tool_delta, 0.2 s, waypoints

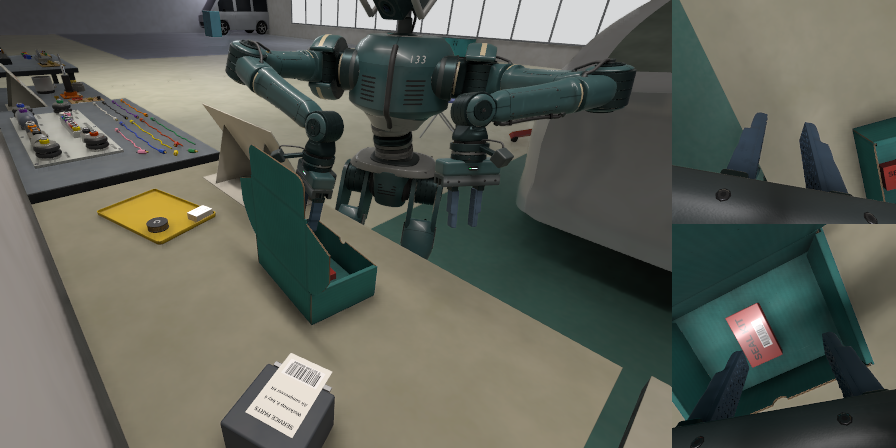R -55 408 719, -18 98 -4, -38 -3 92, 69. L 261 351 622, 4 97 -23, -99 1 -12, 32. Base. Camera 554, 2 51 86, 100 -3 0

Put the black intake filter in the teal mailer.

R506533487494497517500 L500500500 B500500500
